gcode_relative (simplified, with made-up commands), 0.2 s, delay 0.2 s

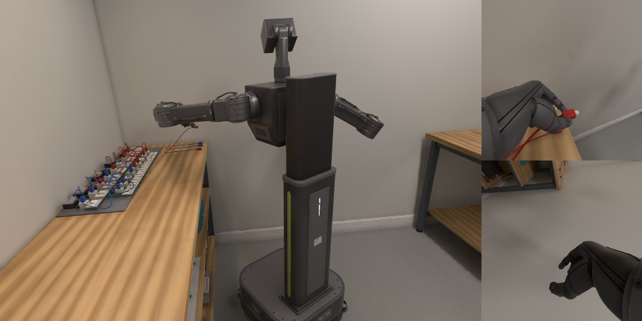R 344 -496 138, 51 -52 -68, 78 61 12, 17, tips 13 19 104, 13 60 105, 5 36 62, -8 34 55, -18 33 50. L 606 158 157, -37 -59 -72, -85 53 0, 4, tips 13 -28 104, 13 -49 105, 6 -38 53, -8 -34 48, -18 -34 44. Base. Camera -839 794 526, 79 -51 -36, -56 -83 -6

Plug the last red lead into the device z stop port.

T1 G91 G1 X1.5 Y0.6 Z-0.2 A0.0 B0.0 C0.0 S16.3
T2 G91 G1 X1.5 Y0.6 Z-1.0 A0.0 B0.0 C0.0 S0.0
M100 (base) 30.1 15.8 -4.8
